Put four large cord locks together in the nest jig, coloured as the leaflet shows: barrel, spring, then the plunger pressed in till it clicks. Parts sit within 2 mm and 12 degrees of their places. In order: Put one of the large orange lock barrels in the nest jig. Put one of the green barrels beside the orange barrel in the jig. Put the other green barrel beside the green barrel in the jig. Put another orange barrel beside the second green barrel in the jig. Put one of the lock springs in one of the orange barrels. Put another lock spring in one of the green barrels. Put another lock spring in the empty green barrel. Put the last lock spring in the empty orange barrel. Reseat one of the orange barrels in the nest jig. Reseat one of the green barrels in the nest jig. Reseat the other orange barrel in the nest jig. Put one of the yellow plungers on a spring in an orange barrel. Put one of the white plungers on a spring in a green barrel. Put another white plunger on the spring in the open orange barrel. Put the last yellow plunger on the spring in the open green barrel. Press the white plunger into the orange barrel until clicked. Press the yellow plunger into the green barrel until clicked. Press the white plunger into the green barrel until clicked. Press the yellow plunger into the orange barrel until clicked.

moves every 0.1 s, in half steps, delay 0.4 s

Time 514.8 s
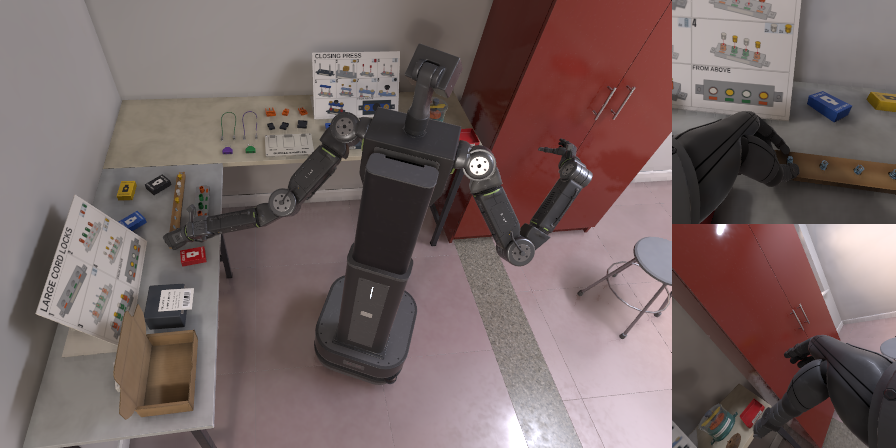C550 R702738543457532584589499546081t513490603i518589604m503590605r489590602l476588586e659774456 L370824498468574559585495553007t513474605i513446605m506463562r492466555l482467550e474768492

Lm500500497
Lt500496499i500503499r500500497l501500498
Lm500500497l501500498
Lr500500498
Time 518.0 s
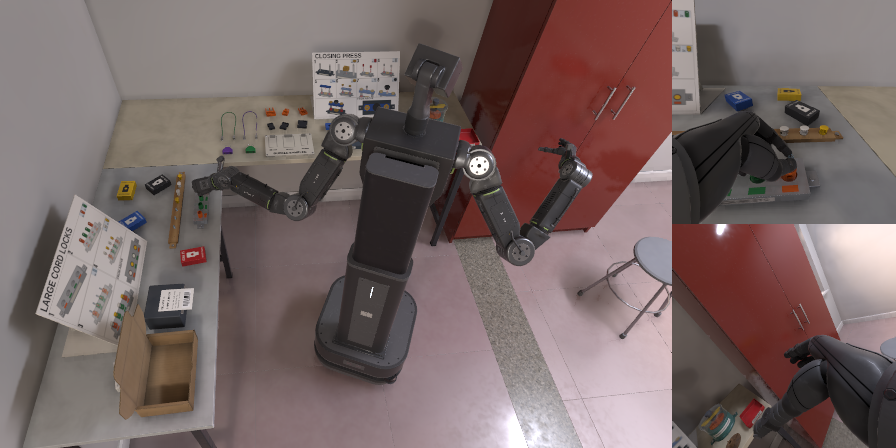C550 R702738543457532584589499546081t513490603i518589604m503590605r489590602l476588586e659774456 L385815555475574562593500538000t513468604i514452605m506463556r492466550l482466545e486783503

L500508500
L502514499
L502514499
L500510500
hold
Li500503499
L501502502t500499500i500501500
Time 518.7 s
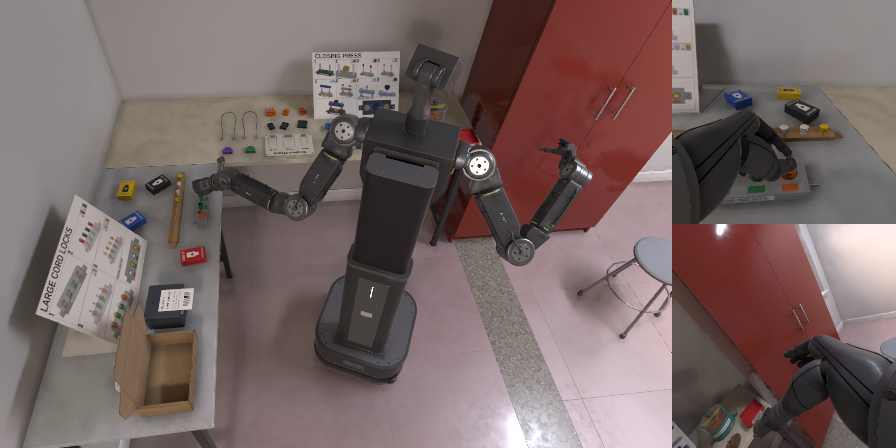C550 R702738543457532584589499546081t513490603i518589604m503590605r489590602l476588586e659774456 L386816555475574562593500538000t513468604i514452605m506463556r492466550l482466545e486784503

Lt500501500i500499500
Lt500502500i500499500
Lt500502500i500498500
L500500500t500503500i500497500
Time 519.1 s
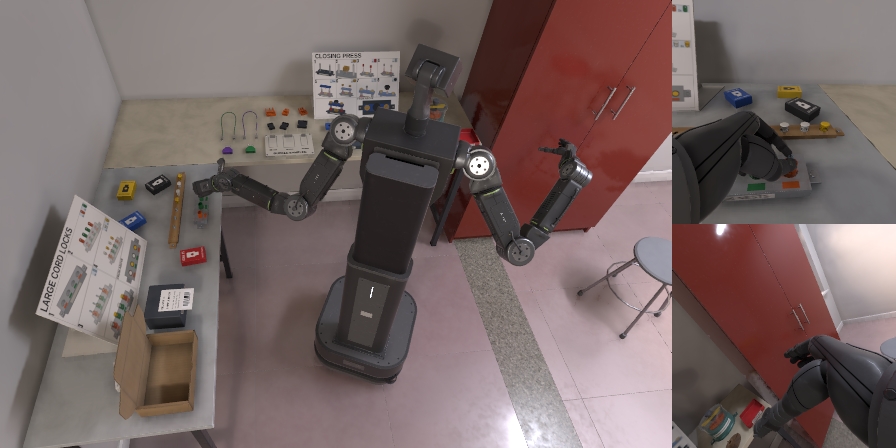C550 R702738543457532584589499546081t513490603i518589604m503590605r489590602l476588586e659774456 L386817555475574562593500538000t513468604i514452605m506463556r492466550l482466545e486784504

Lt500505500i499496500m500500502r500500502l500500501
Lm500500504r500501503l500501503
Li499498500m500500504r500501504
Lt500502500i500498500m500500504r500500503l500501503
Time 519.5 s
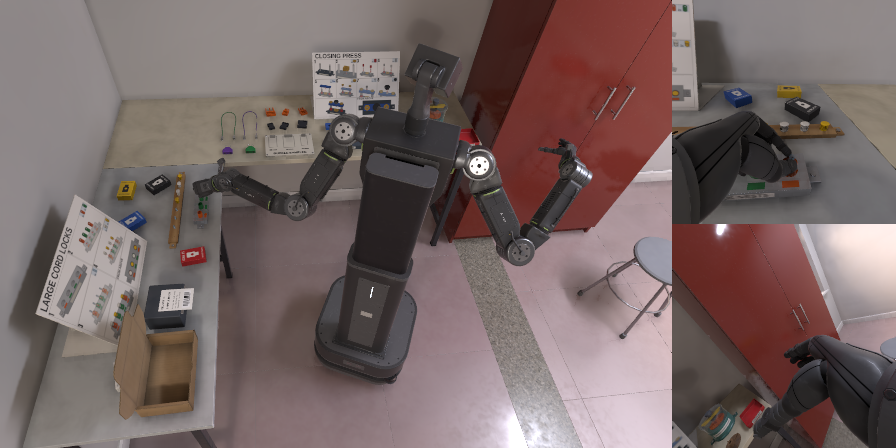C550 R702738543457532584589499546081t513490603i518589604m503590605r489590602l476588586e659774456 L386817555475574562593500538001t513470604i514451605m506463556r492466550l482466545e486784504

Li500499500r500500502
L499496498
L499488494m499500501l500500501
L493480481
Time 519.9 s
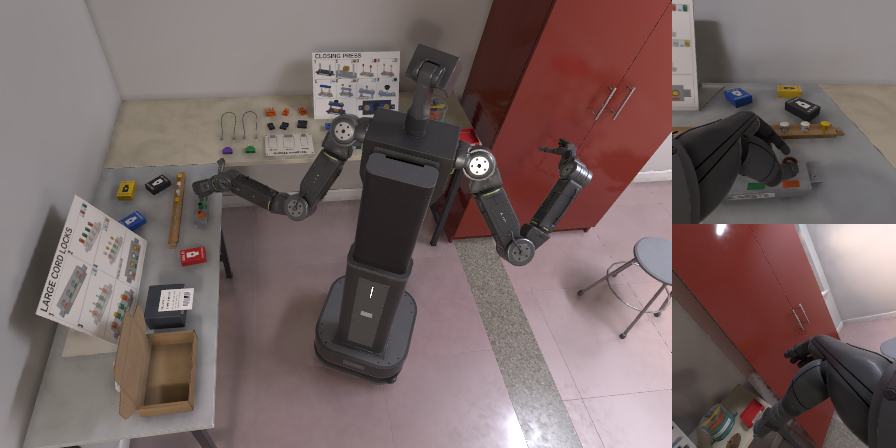C550 R702738543457532584589499546081t513490603i518589604m503590605r489590602l476588586e659774456 L386817555475574562593500538006t513474604i513447605m506463559r492466553l482467547e486784504

L487474464r499500501
L477476437501496497500m500500501
L468482411
L462494391502494496500
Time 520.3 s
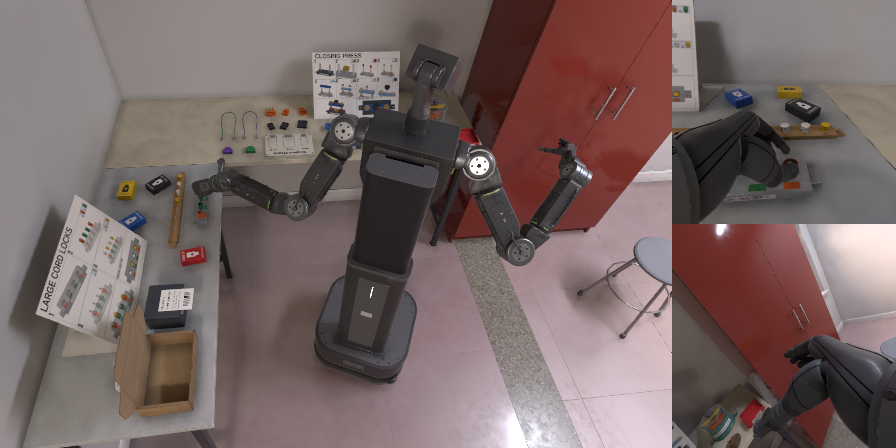C550 R702738543457532584589499546081t513490603i518589604m503590605r489590602l476588586e659774456 L385816554475574562593500538008t513475604i513446605m505463562r492466555l482467550e486783503

L459502382502494496500
L458512380502492496500
L457518383501492497500
L456528386501492497500
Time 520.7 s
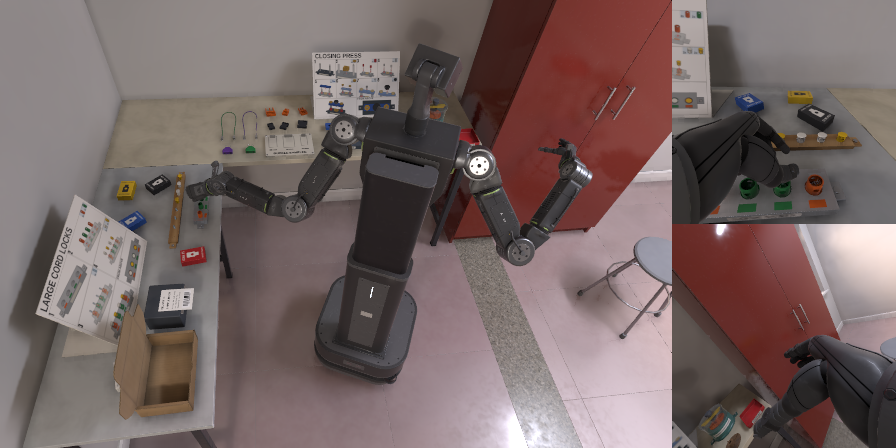C550 R702738543457532584589499546081t513490603i518589604m503590605r489590602l476588586e659774456 L381813542475574562592499539008t513475604i513446605m505463562r491466556l482467550e483778496

L457538390501492497500
L462544406
L473544434
L484534463
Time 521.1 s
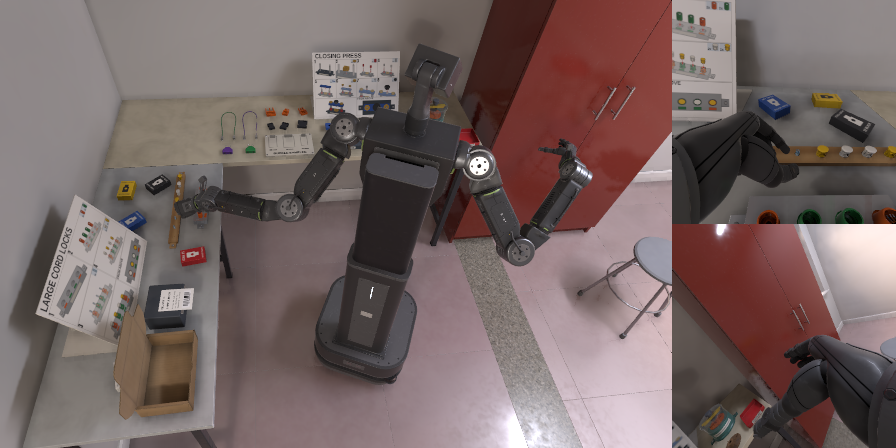C550 R702738543457532584589499546081t513490603i518589604m503590605r489590602l476588586e659774456 L374816522474574562590496543008t513475604i513446605m505463562r491466556l482467550e479771490

L493524485497498499500
L498514497
hold
hold
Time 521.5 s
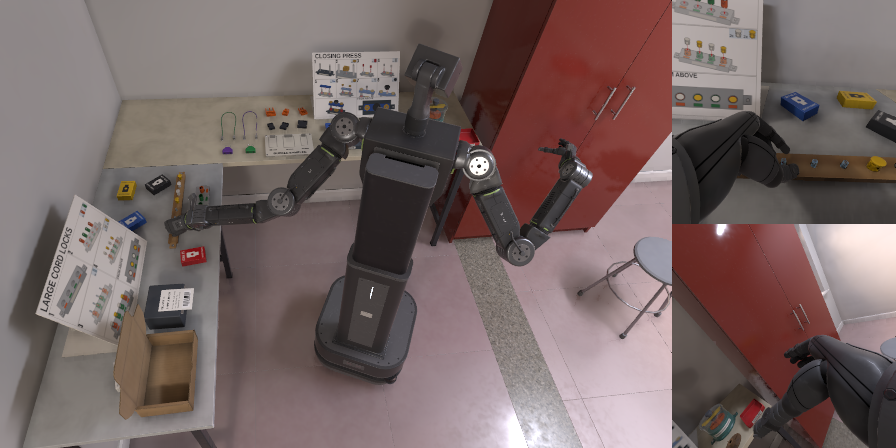C550 R702738543457532584589499546081t513490603i518589604m503590605r489590602l476588586e659774456 L368822509473574562589495545008t513475604i513446605m505463562r491466556l482467550e472767493

hold
hold
hold
hold
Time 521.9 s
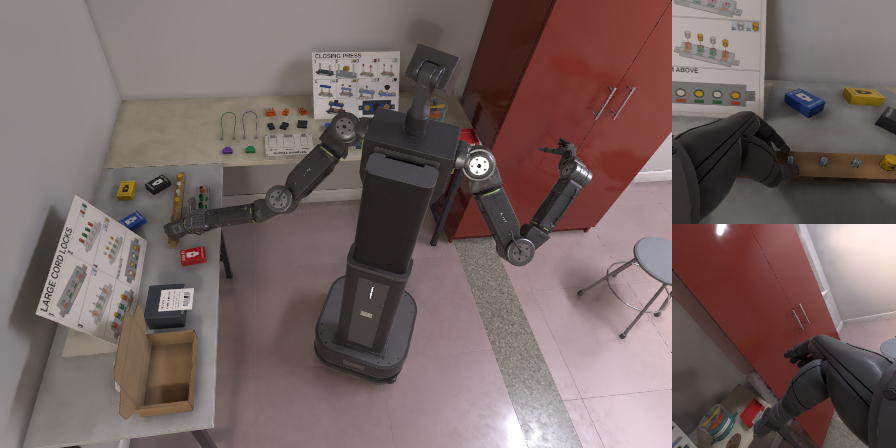C550 R702738543457532584589499546081t513490603i518589604m503590605r489590602l476588586e659774456 L368824509473574561589495545008t513475604i513446605m505463562r491466556l482467550e471767495

L500500504502500499500
Li499500500
Lt500498500i499501500
Lt500496500i500504500
hold
Lt500496500i501504500
Lt500499500
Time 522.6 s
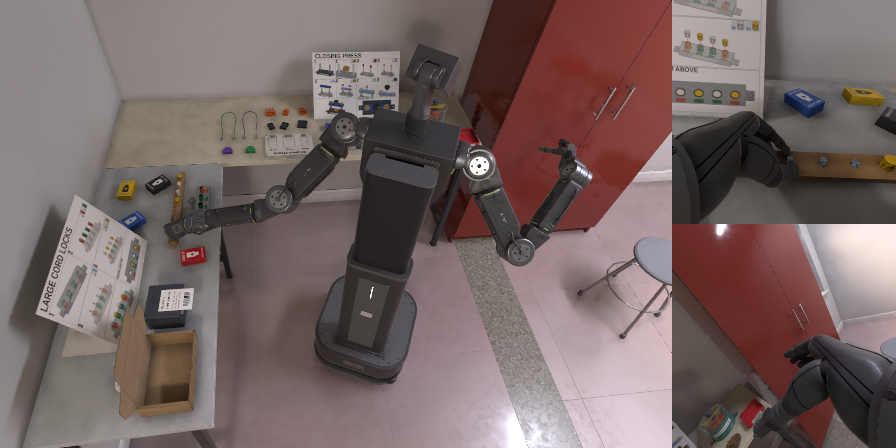C550 R702738543457532584589499546081t513490603i518589604m503590605r489590602l476588586e659774456 L368824509473574562589495545008t513475604i513446605m505463562r491466556l482467550e471767495

Lt500496499i500504499m500500499r500500499l501500499
Lt500495499i500505499m500500497r500500497l501500498
hold
Lt500498499i500502499m500500497l500500498
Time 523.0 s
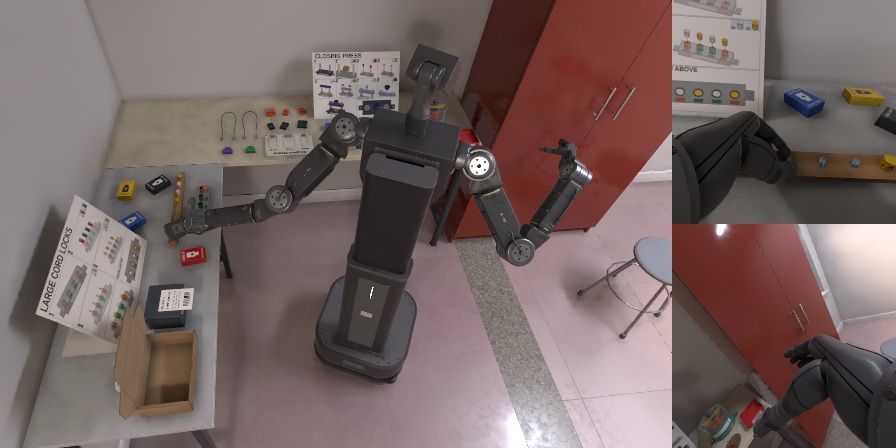C550 R702738543457532584589499546081t513490603i518589604m503590605r489590602l476588586e659774456 L368824509473574562589494545001t513471604i514450605m505463562r491466556l482467550e471767495

Lt500497499i500503499m500500497r500499498
Ll500499499
Ll500499499
hold
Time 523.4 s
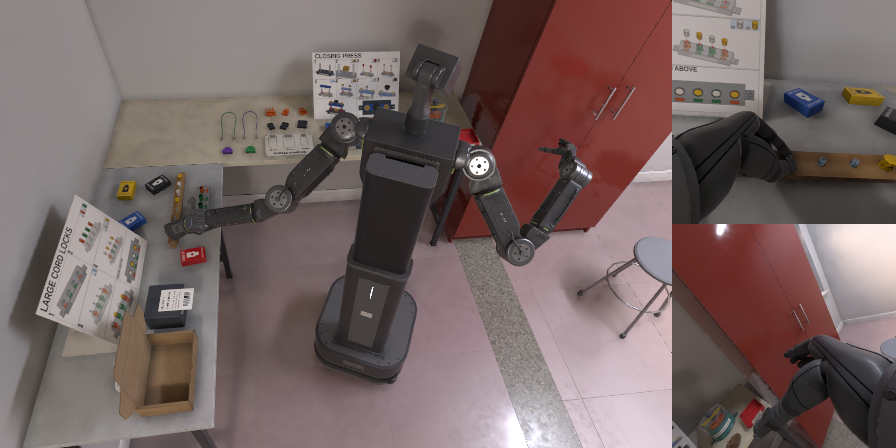C550 R702738543457532584589499546081t513490603i518589604m503590605r489590602l476588586e659774456 L368824509473574562589494545000t513469604i513452605m505463560r491466553l482467548e471767495

hold
Lt500498500i500502500
L502500499t501500500i500501500
Lt500501500i500499500
Lt500499500i500501500m500500505r500501504l501501504
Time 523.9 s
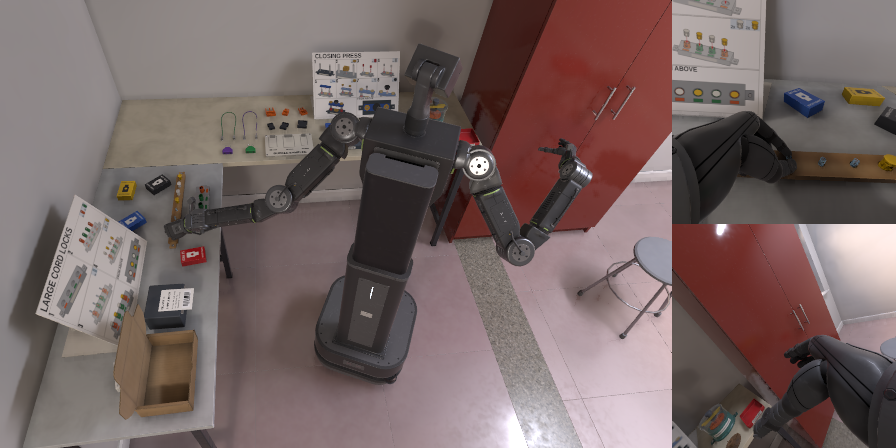C550 R702738543457532584589499546081t513490603i518589604m503590605r489590602l476588586e659774456 L368824509473574562589494545000t513469604i513452605m505463557r491466551l482466546e471767495

Lt500496499i501504499m500500503r500500502l501501502
Lm500500501r500500501l500500501
Lt500496499m500500498r500499498l500499498
hold
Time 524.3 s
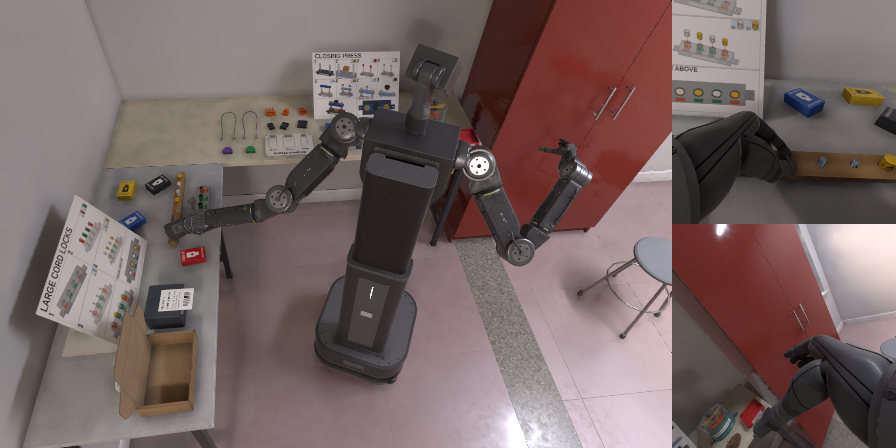C550 R702738543457532584589499546081t513490603i518589604m503590605r489590602l476588586e659774456 L368824509473574562589494545000t513470604i513452605m505463557r491466552l482466546e471767495

Lt500496499m500500498r500500498
hold
Ll500500499
hold
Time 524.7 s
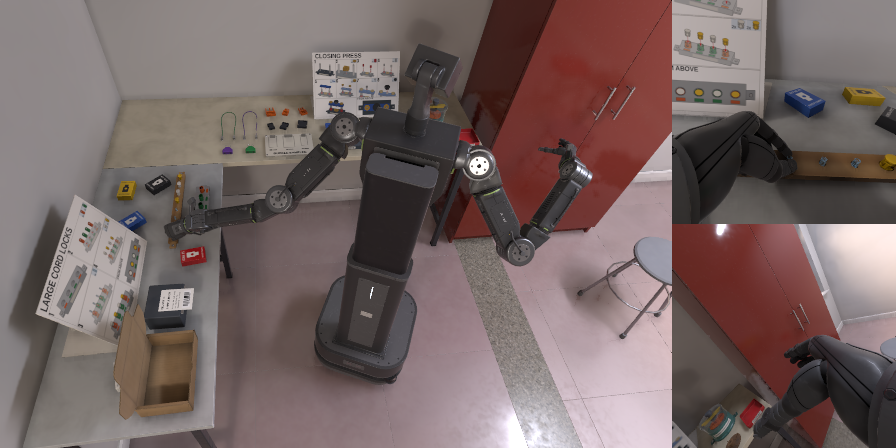C550 R702738543457532584589499546081t513490603i518589604m503590605r489590602l476588586e659774456 L368824509473574562589494545000t513469604i514453605m505463559r491465552l482466547e471767495

hold
L501496502
L501492502
L501488502
L502484503
L506478513
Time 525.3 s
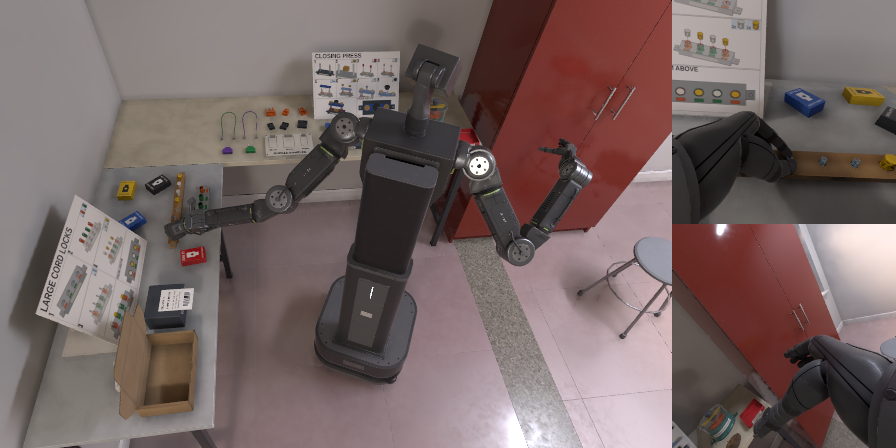C550 R702738543457532584589499546081t513490603i518589604m503590605r489590602l476588586e659774456 L368824509473574562589494545000t513469604i514453605m505463558r492466551l482466546e471767495

L515470528
L530466559499504503500
L546462589498506504500
L558466610499508506500
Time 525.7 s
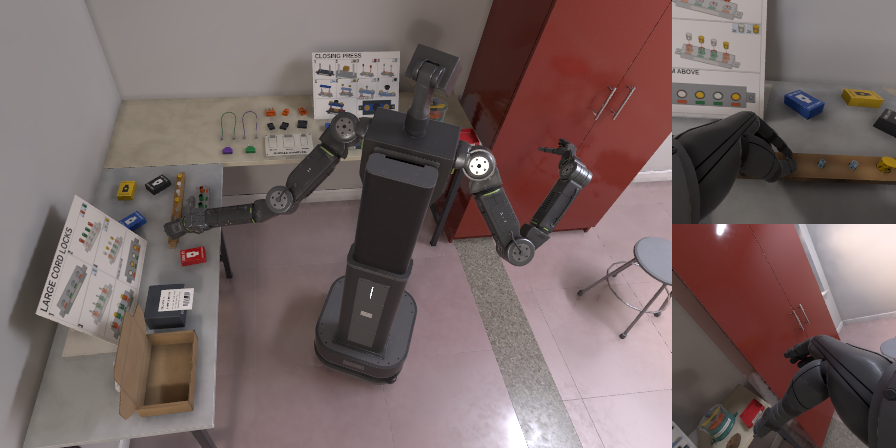C550 R702738543457532584589499546081t513490603i518589604m503590605r489590602l476588586e659774456 L368822509473574562589494545000t513469604i514453605m505463558r492466551l482466546e472767493

L563470619499510506500t501495499i500505499m500500499r500499499
L563478623499510506500i500505498l501500499
L561486620499510506500t501494498
L549496597t501495499m500500499
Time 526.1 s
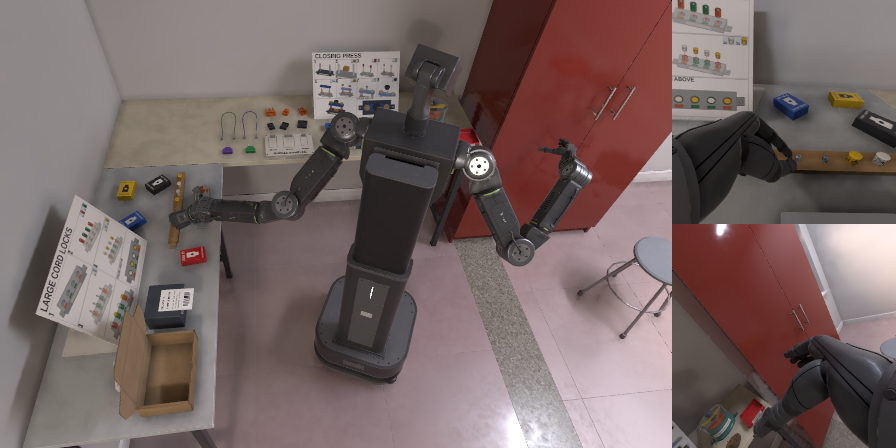C550 R702738543457532584589499546081t513490603i518589604m503590605r489590602l476588586e659774456 L374816521474575561590496543000t513469604i514453605m505463558r492466551l482466546e479769488

L534504569t501496499i501503499
L519508538500504500500t501495499i501505499
L508508521t501494498
L503506508500502500500
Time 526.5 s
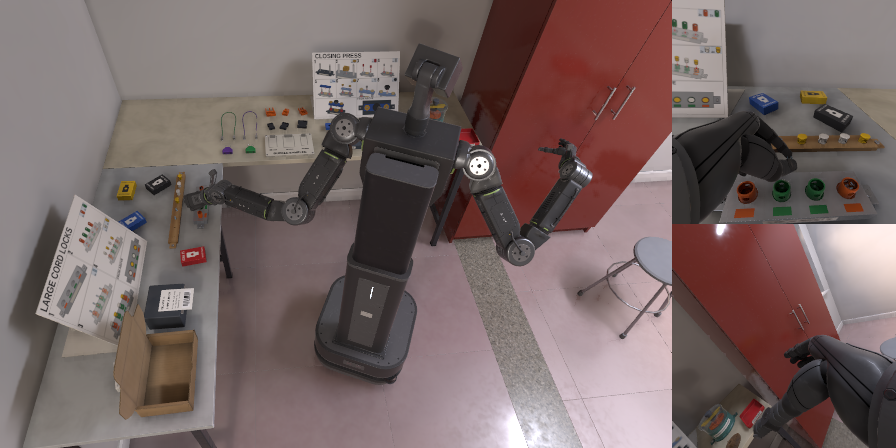C550 R702738543457532584589499546081t513490603i518589604m503590605r489590602l476588586e659774456 L383814538474574562592499539000t513469604i514453605m505463557r492465550l482466545e485776491

Lt500496499i500504499
Lt500498499m500500501l500500501
L501500502i500503499m500500502r500501501
Lt500498499r500501502l500500502
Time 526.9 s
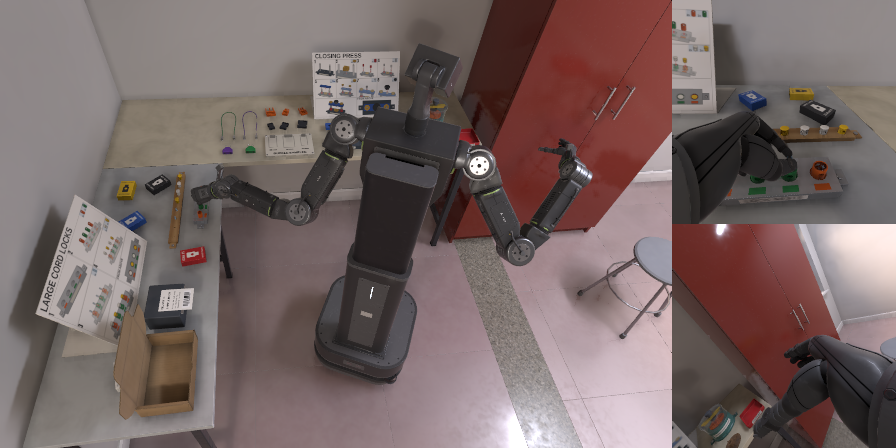C550 R702738543457532584589499546081t513490603i518589604m503590605r489590602l476588586e659774456 L387815545475574562593500538000t513468604i514453606m505463556r492465550l482466545e488780494

Li500502499m500500502
Lt500498500m500500502r500500502
Lt500497499i500503499
Lt500495499i501505499m499500500r500500499
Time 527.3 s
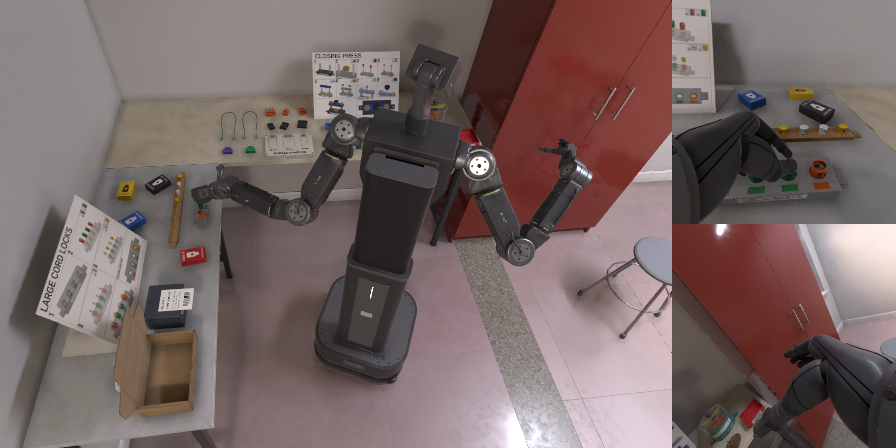C550 R702738543457532584589499546081t513490603i518589604m503590605r489590602l476588586e659774456 L387815545475574562593500538000t513469604i513453606m505463558r492466551l482466546e488780494

Lm500500498l500500499
L500502500
L499508498t500497499i500504499
L499512498i500503499
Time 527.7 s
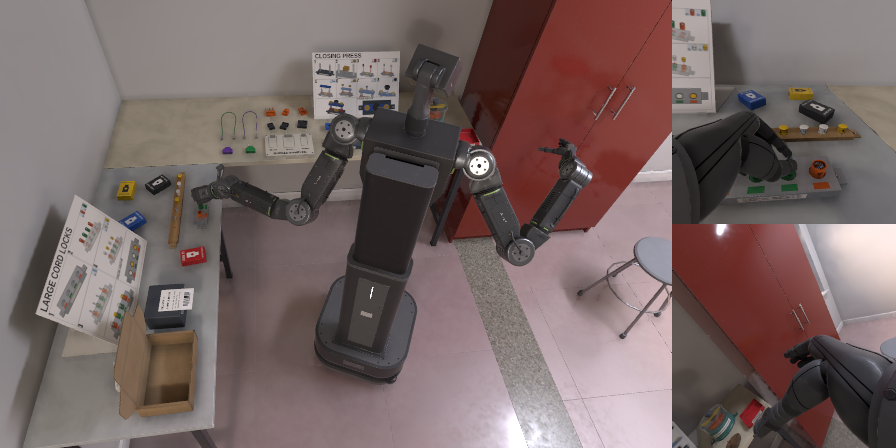C550 R702738543457532584589499546081t513490603i518589604m503590605r489590602l476588586e659774456 L387815545475574562593500538000t513469604i513453605m505463559r492466553l482466547e488780494

L500512500t500498499i500502499m500500501r500500501l501500501
Lm500500502
Li500501499
L500502500t500499500i500501500m500500501
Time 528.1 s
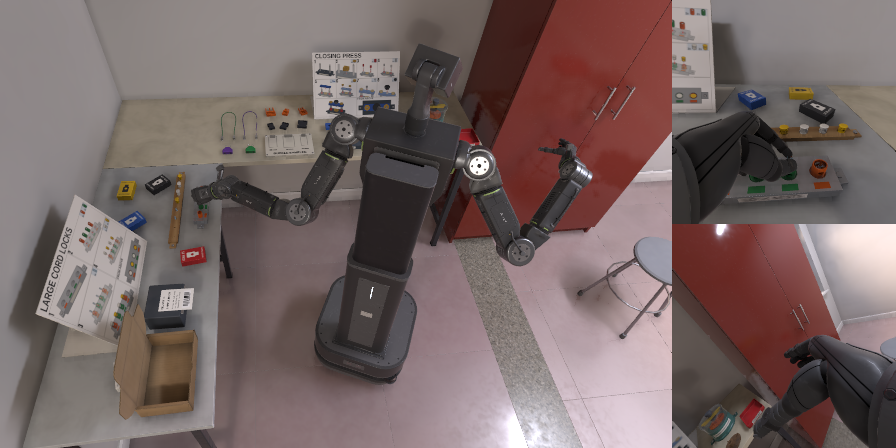C550 R702738543457532584589499546081t513490603i518589604m503590605r489590602l476588586e659774456 L387816544475574562593500538000t512469604i513453606m505463557r492466551l482466547e488780495

Lt500500501i500501500m500500499r500500499l499500499
L500502500t500501500i500499500m500500498
Lt500502500
Lt500502500i500497500
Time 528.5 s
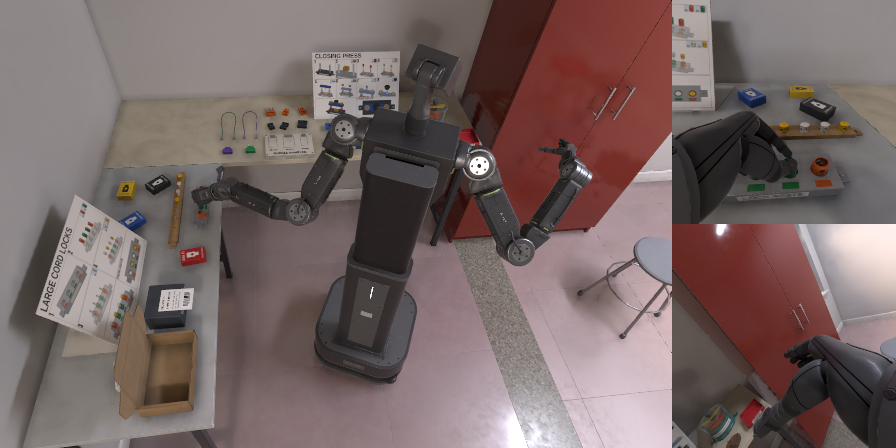C550 R702738543457532584589499546081t513490603i518589604m503590605r489590602l476588586e659774456 L387817544475574562593500538000t512469604i513452605m505463559r492466552l482466547e488780495

Lt500503500i499497500
Lt500504500i499494500m500500502r500500502l501500501
Lm500501503
Li500497500
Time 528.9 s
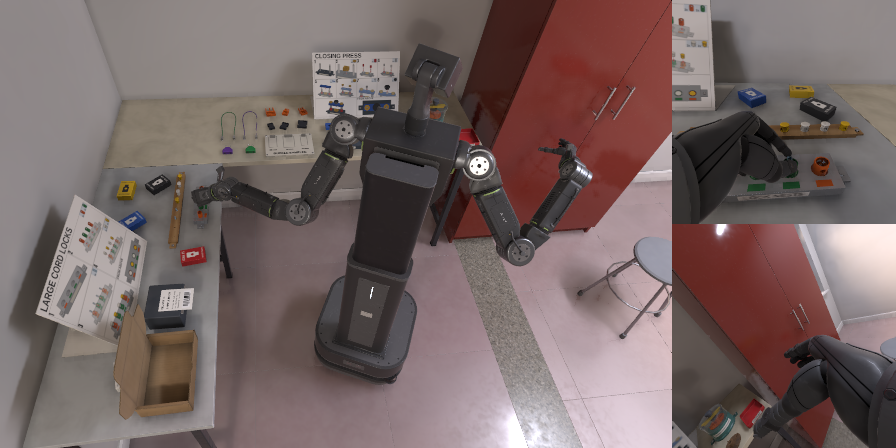C550 R702738543457532584589499546081t513490603i518589604m503590605r489590602l476588586e659774456 L387817544475574562593500538001t512471605i513451605m505463558r492466551l481466546e488780495

Lm500500502r500500502l500500501
L498498501m500500502l500500501
L497490499r500500502l500500501
L493480493m500500501l500500501
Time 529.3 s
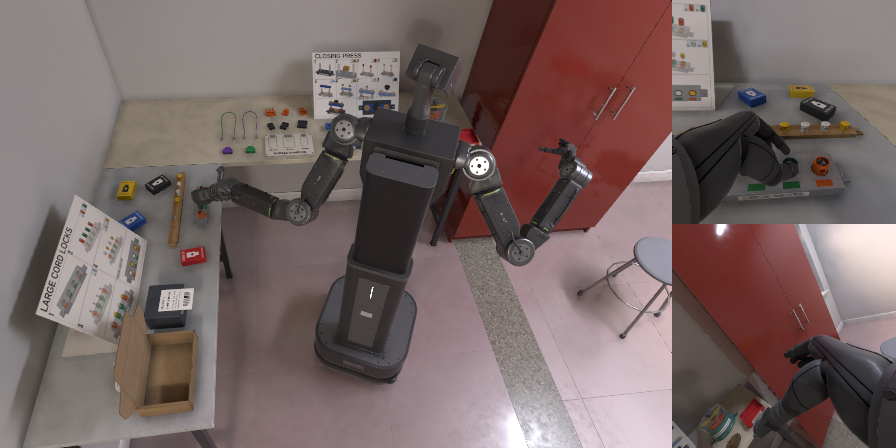C550 R702738543457532584589499546081t513490603i518589604m503590605r489590602l476588586e659774456 L387817544475574562593500538007t512475605i513446605m505464560r492466553l482466547e488780495

L480472475l500500501
L464474454501500497500
L443488427502500496500
L427506406503500493500l501501501
L417530398503500493500
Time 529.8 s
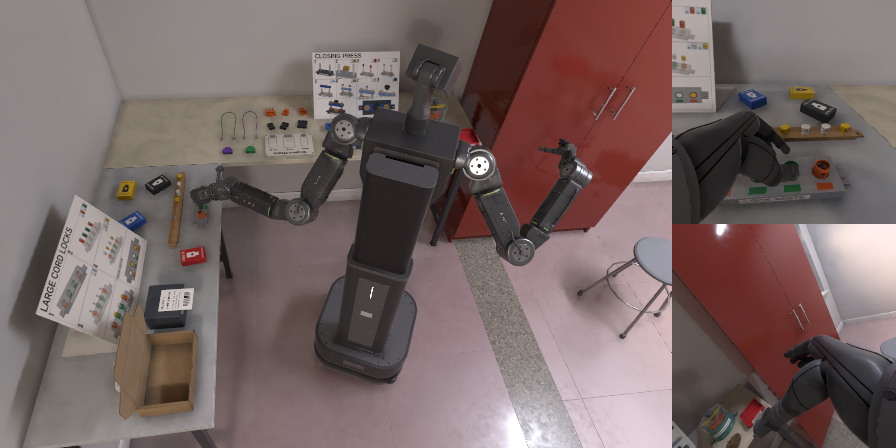C550 R702738543457532584589499546081t513490603i518589604m503590605r489590602l476588586e659774456 L386815543475574562593500538008t512475605i513446606m506464562r492466555l482467549e487779494

L418546400
L438550423501498497500
L459546453
L480534479
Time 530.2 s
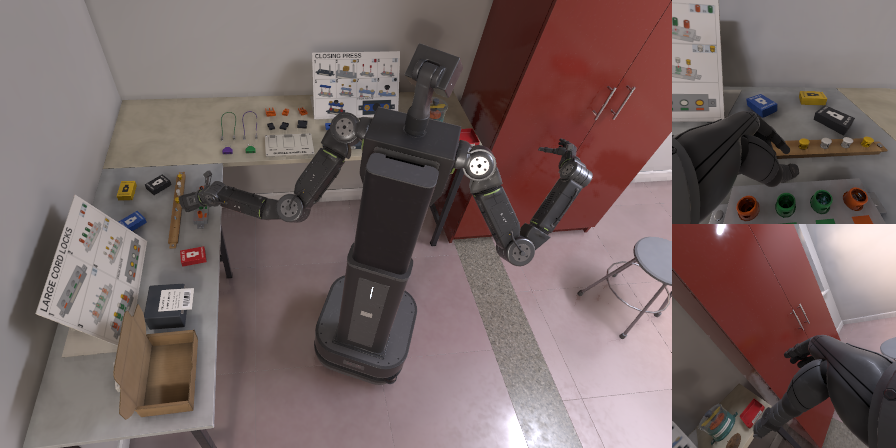C550 R702738543457532584589499546081t513490603i518589604m503590605r489590602l476588586e659774456 L375815530478574564593496537008t512475605i513446606m506464562r492466555l482467550e477769490

L492522495
L499512498
hold
L501502502
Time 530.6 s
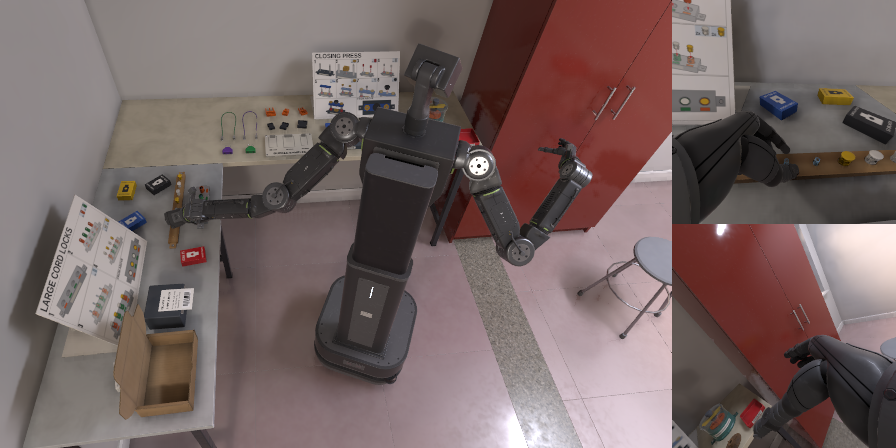C550 R702738543457532584589499546081t513490603i518589604m503590605r489590602l476588586e659774456 L367822520479574564593494537008t512475605i513446606m506464562r492466556l483467550e470766495

hold
hold
hold
L501500502
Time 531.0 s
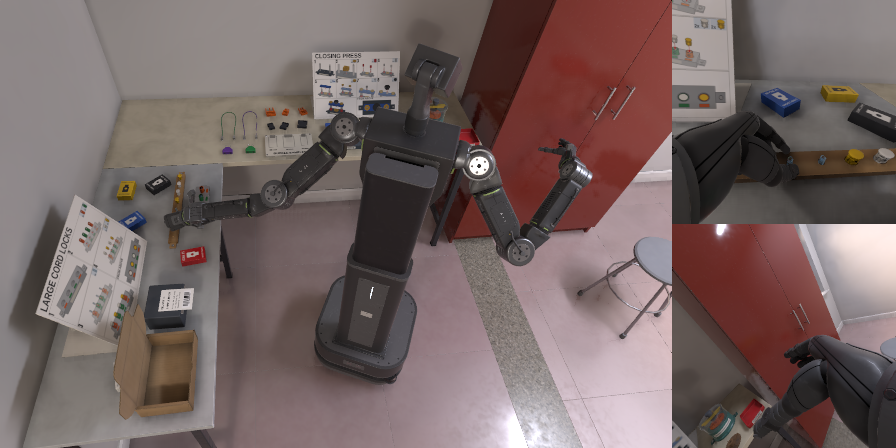C550 R702738543457532584589499546081t513490603i518589604m503590605r489590602l476588586e659774456 L366824520479574564593495537008t512475605i513446606m506464562r492466556l483467550e468766499

L501502502498498501500
hold
hold
L501502502500500500500
Li499500500
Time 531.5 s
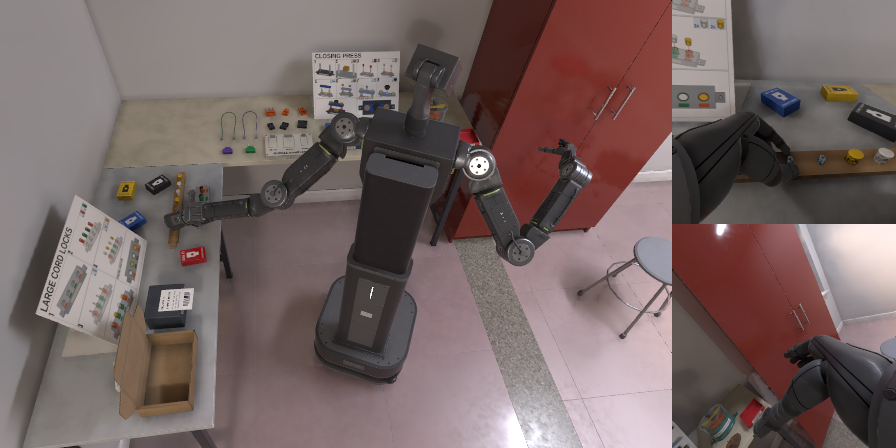C550 R702738543457532584589499546081t513490603i518589604m503590605r489590602l476588586e659774456 L366824520479574564593495537008t512475605i513446606m506464562r492466556l483467550e468766499

Lt501497500i500503500
Lt500495500i500505500
Lt500495500i500506500
Lt500497499i500504499
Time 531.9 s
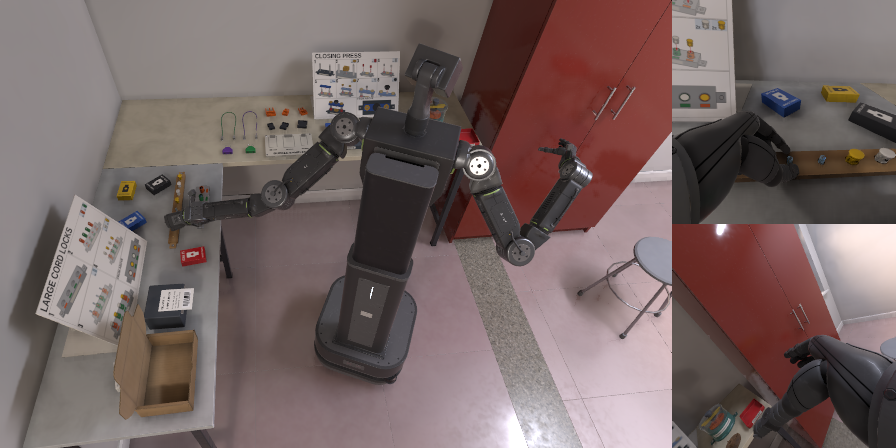C550 R702738543457532584589499546081t513490603i518589604m503590605r489590602l476588586e659774456 L367824520478574563592495538008t512475605i513446606m506464562r492466556l483467550e468766499

Lt501494498i501507498m500500498r500500498l500500498
Lt501494498i501507498m500500497
Li501505499r500500497l500500498
Lt500497499i500503499m500500497l500500498
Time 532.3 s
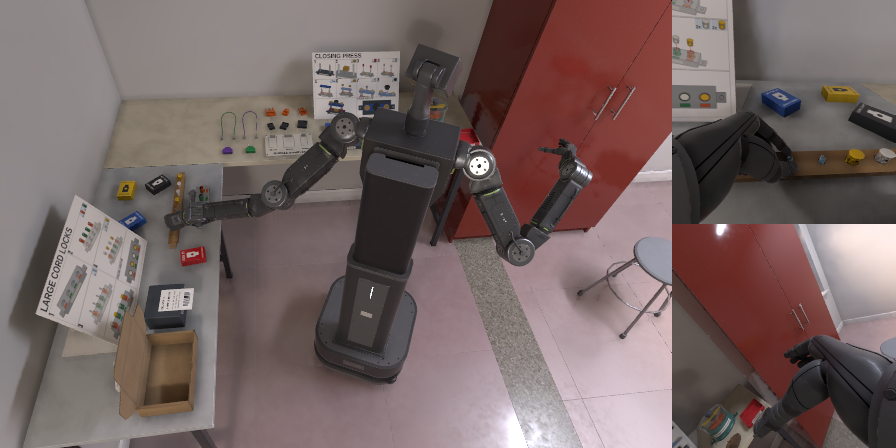C550 R702738543457532584589499546081t513490603i518589604m503590605r489590602l476588586e659774456 L366824520478574563592495538001t512471605i513450606m506464562r492466556l483467550e468766499

Lr500500498
Ll500499499
Lr500499498l500499499
hold
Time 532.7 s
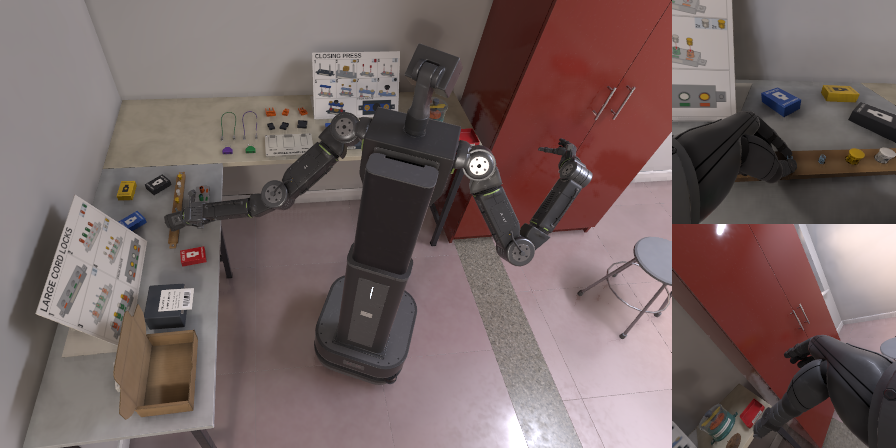C550 R702738543457532584589499546081t513490603i518589604m503590605r489590602l476588586e659774456 L367824520478574563592495538000t513469604i514453605m506464559r492466553l482467548e468766499

hold
L501496502
L501494502
L501488502
L501484502
L509474506
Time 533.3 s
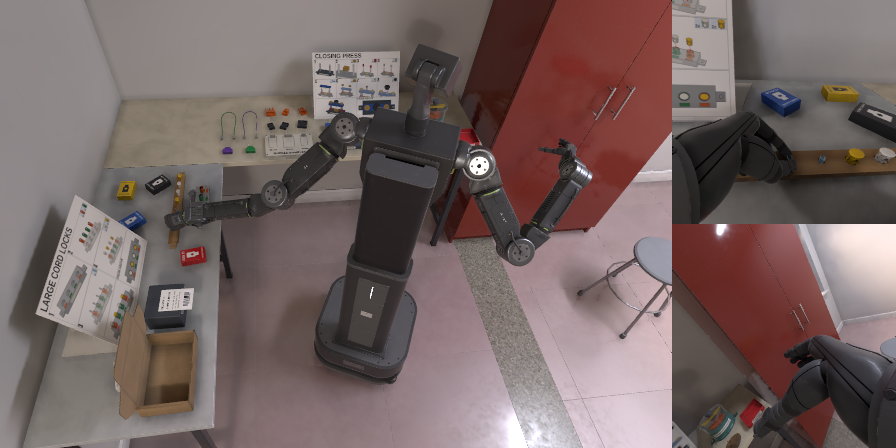C550 R702738543457532584589499546081t513490603i518589604m503590605r489590602l476588586e659774456 L367824520478574563592495538000t513469604i513453605m506464558r492465551l482466546e468766499

L521468515
L548462531499500503500
L575458548499500506500e574522437
L595462561497502507500e592544451
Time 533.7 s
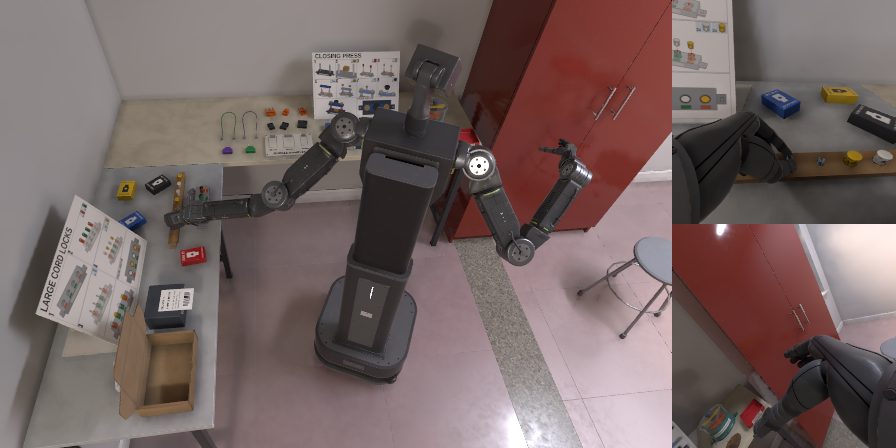C550 R702738543457532584589499546081t513490603i518589604m503590605r489590602l476588586e659774456 L367822520478574563592495538000t513469604i513453605m506464558r492465551l482466546e469766496

L600468565498500508500e596558473
L583484554t501496499i501504499e576550490
L558498539m500499499e554538499
L531506523501502502500t501495499i501505499l500500499
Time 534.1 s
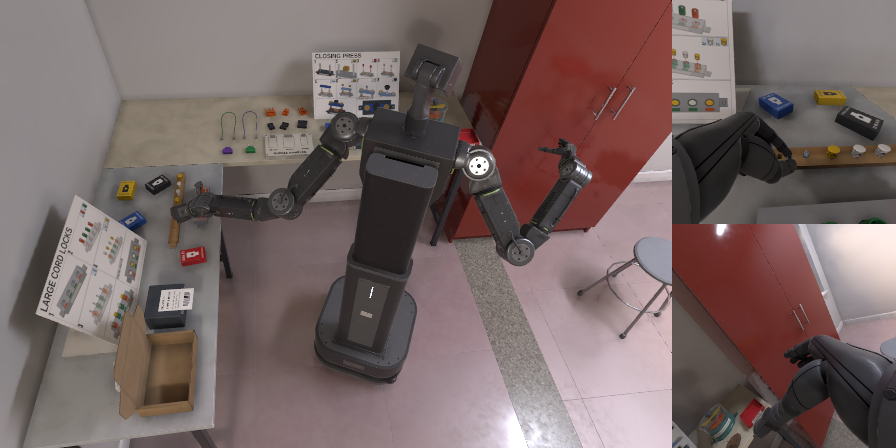C550 R702738543457532584589499546081t513490603i518589604m503590605r489590602l476588586e659774456 L374817525477575562592497538000t513469604i513453605m506464558r492465551l482466546e475766489

L515508512m500499498r499500499
L506506506t500497500i500503499m500500499
hold
Lt500497499m500501501r500500501l500500501
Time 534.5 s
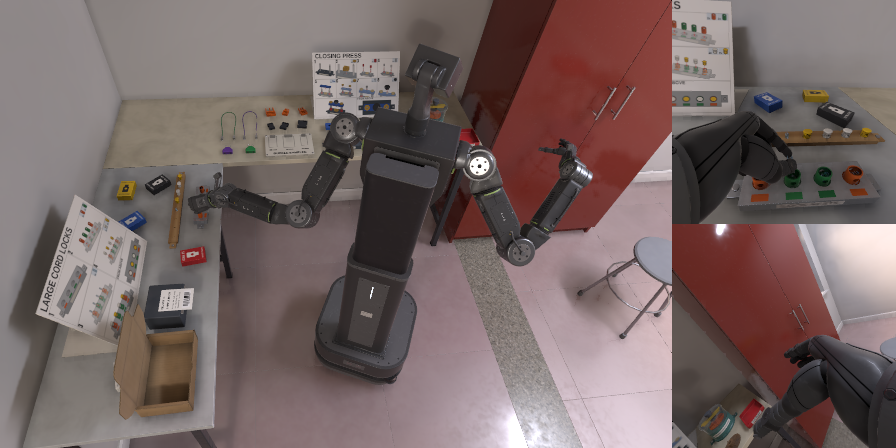C550 R702738543457532584589499546081t513490603i518589604m503590605r489590602l476588586e659774456 L388814533474575561592500539000t513469604i514453605m506463557r492465551l482466546e489775486

Lt500495499i500504499
hold
hold
L498506501
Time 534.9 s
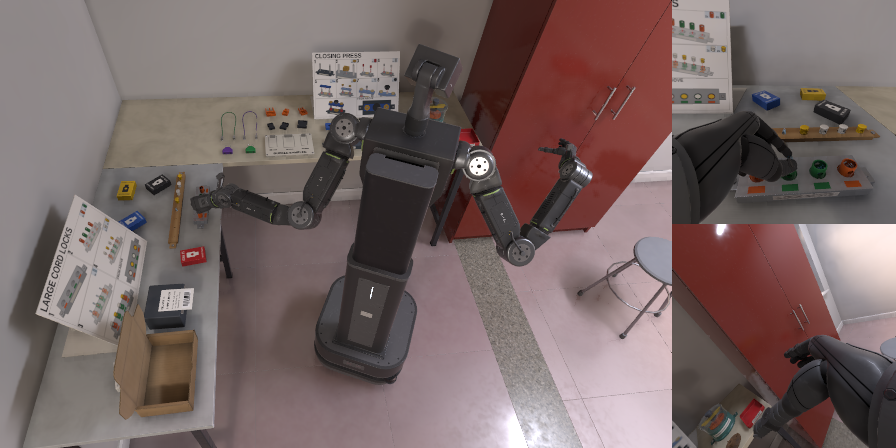C550 R702738543457532584589499546081t513490603i518589604m503590605r489590602l476588586e659774456 L388815534474574562593500538000t513469604i513453605m506463556r491465550l482466545e490776486

L498512504t501497499i501504499
L498512504t501498499i501503499m500500501
L498510504r500500501l501500501
Lt500499499i500502499m500500502
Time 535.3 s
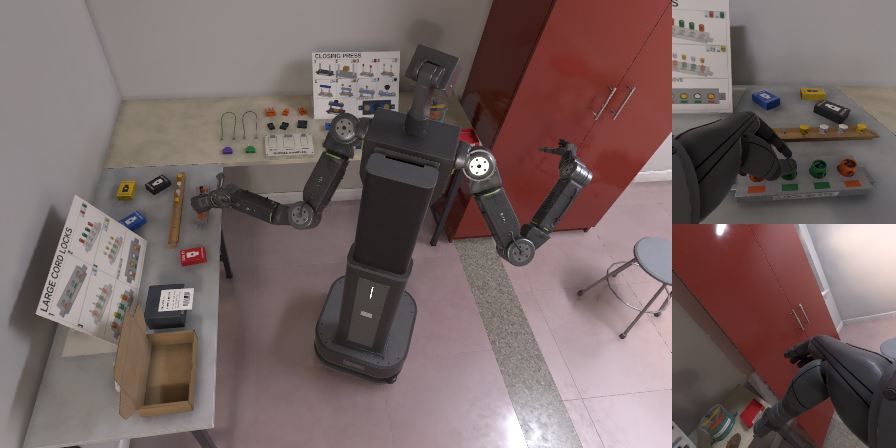C550 R702738543457532584589499546081t513490603i518589604m503590605r489590602l476588586e659774456 L388815534474574562593500538000t512468605i513452606m506464557r491465551l482466546e490776486

Lt500499500i500501500
Lt500499500m499500500l499500500
L501502502t500500501i500499500m500500499r500500499l499500499
Lt500501500i500499500
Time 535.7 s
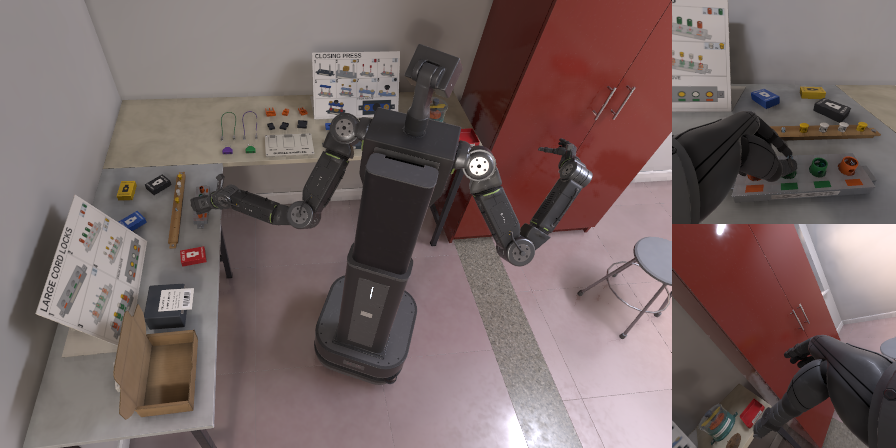C550 R702738543457532584589499546081t513490603i518589604m503590605r489590602l476588586e659774456 L388817534474574562593500538000t513469604i514453605m506464558r491465552l482466547e490776487

Lt500502500i500498500
Lt500503500i500497500
Lt500505500i499495500r500500501l501500501
Lm500500502r500500502
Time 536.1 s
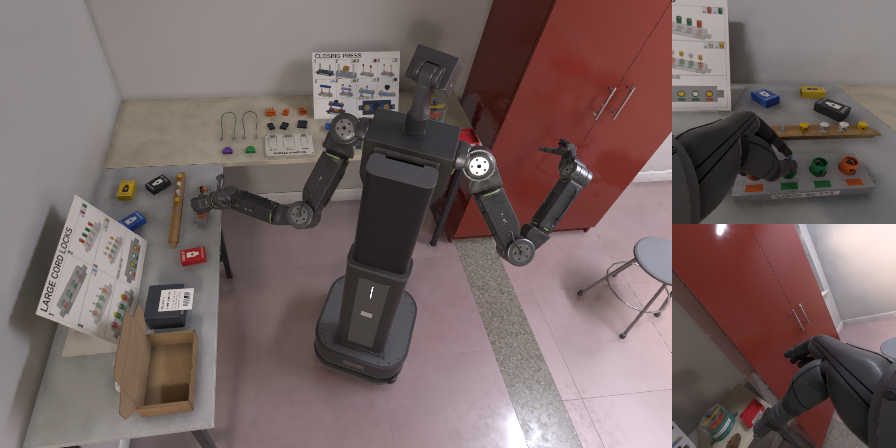C550 R702738543457532584589499546081t513490603i518589604m503590605r489590602l476588586e659774456 L388817534474574562593500538000t513470605i514451606m505464558r491465551l481466546e490776487

hold
Lm500501503r500500502l500500501
Lm500500502l500500501
L498496501r500500502l500500501
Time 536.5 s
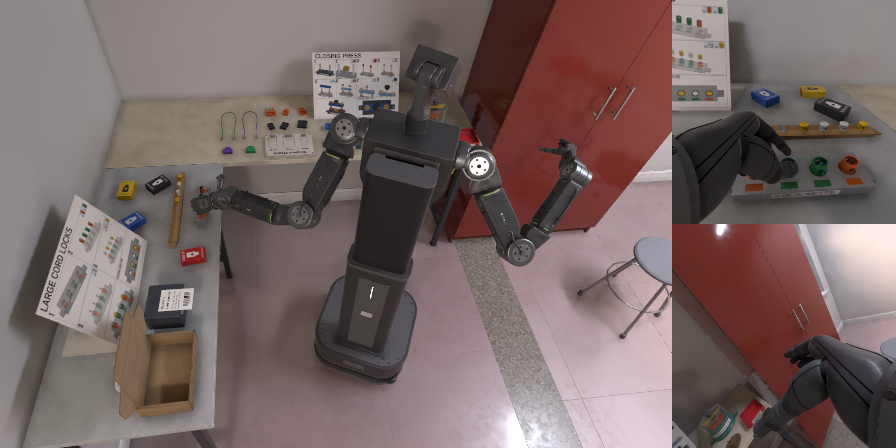C550 R702738543457532584589499546081t513490603i518589604m503590605r489590602l476588586e659774456 L388817534474574562593500538006t512474605i513447606m506464558r492465552l482466547e490776487

L494488499m499499501l500500501
L482482497m499499501l500500501
L465480494501500497500r500501501
L441488490m500500501
L419500487501500494500l501500501
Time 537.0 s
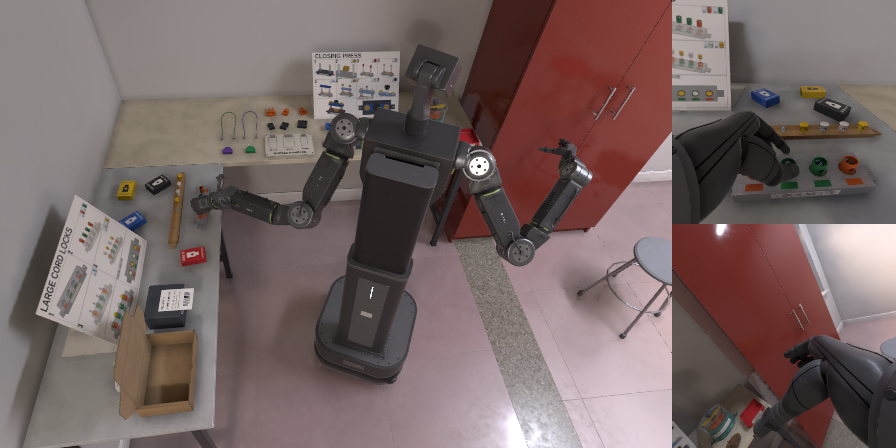C550 R702738543457532584589499546081t513490603i518589604m503590605r489590602l476588586e659774456 L388817534474574562593500538008t512475605i513446606m506464561r492465554l482466548e490776487

L406518486501500494500
L405538489502500492500
L421546491l500501501
L446542494
